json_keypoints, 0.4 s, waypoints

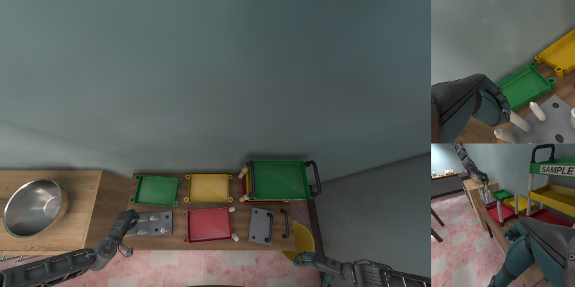R -22 -381 214, -50 36 -78, 69 71 -11, 96, tips 15 -12 123, 21 106 124, 4 106 125, -13 107 122. L 180 379 170, 0 0 -100, -100 1 0, 6, tips 15 -37 125, 24 -57 126, 6 -58 125, -10 -40 66. Base. Head 0 69. Camera 216 0 1078, 36 0 -93, 0 -100 0
{"right": {"points": [38.5, -424.5, 308.4, -62.0, -422.4, 220.8, 18.2, -339.6, 207.7], "thumb": [15.0, -12.1, 123.1], "index": [21.1, 105.7, 124.2], "middle": [4.0, 106.4, 125.3], "ring": [-12.5, 106.7, 121.6]}, "left": {"points": [180.2, 379.3, 289.8, 167.2, 378.9, 169.8, 193.1, 378.7, 169.8], "thumb": [14.6, -36.8, 124.9], "index": [23.9, -57.1, 125.9], "middle": [6.0, -58.2, 125.2], "ring": [-9.9, -40.3, 65.6]}, "base": [0.0, 0.0, 0.000], "head": [0.001, 1.200]}

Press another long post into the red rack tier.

{"right": {"points": [38.2, -424.4, 308.5, -62.2, -422.3, 220.9, 17.9, -339.5, 207.8], "thumb": [14.9, -12.0, 123.1], "index": [21.1, 105.6, 124.3], "middle": [3.9, 106.3, 125.3], "ring": [-12.6, 106.7, 121.6]}, "left": {"points": [180.3, 379.3, 289.5, 170.2, 378.9, 169.5, 190.2, 378.8, 169.5], "thumb": [15.3, -46.4, 122.5], "index": [23.4, -51.2, 124.8], "middle": [6.0, -54.8, 124.3], "ring": [-9.9, -40.3, 65.5]}, "head": [-0.002, 1.200]}
